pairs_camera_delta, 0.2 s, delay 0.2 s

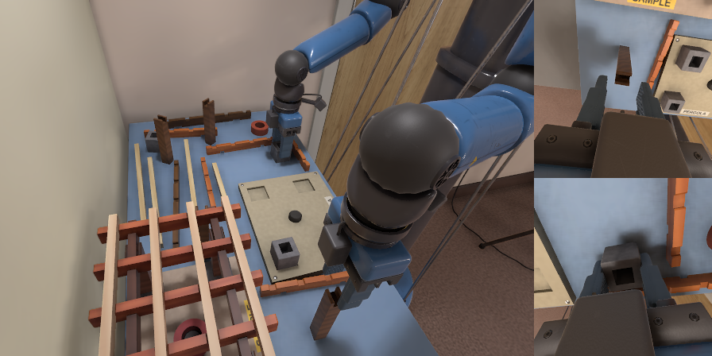R 38 -83 840, -8 73 68, -36 -65 67, 42. L 100 139 408, -8 73 68, -25 -67 70, 40. Base. Camera 1299, 8 -73 -68

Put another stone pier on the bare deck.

R: position x=+19 y=-10 z=-54 rotation rx=-0.1 ry=+0.6 rz=+0.8 grip=-10 | base forward=+0 left=+0 turn_left=+0.0
